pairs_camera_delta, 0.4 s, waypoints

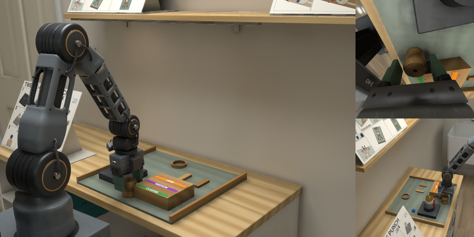R -153 200 1338, 4 96 29, 67 -23 70, 64. Camera 1464, -3 -96 -28

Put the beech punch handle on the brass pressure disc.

position x=+0 y=+5 z=+2 grip=-26
